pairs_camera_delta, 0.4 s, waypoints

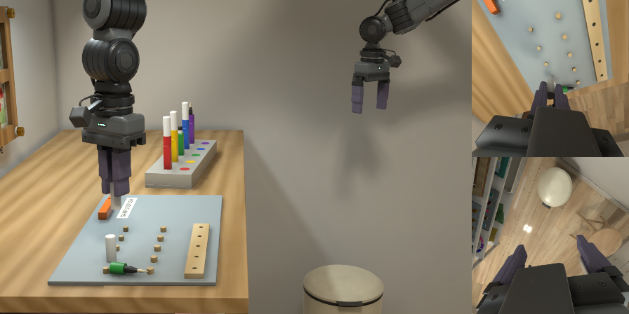R 366 -138 1753, -1 97 25, 77 -15 62, 94. L -198 49 1053, -1 97 24, 84 14 -52, 16. Base. Camera 437, 0 -97 -25

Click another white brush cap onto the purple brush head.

R: position x=+0 y=+0 z=+0 | L: position x=+15 y=-72 z=+132 rotation rx=+0.3 ry=-13.1 rz=-3.4 grip=-16 | base forward=+0 left=+0 turn_left=+0.0
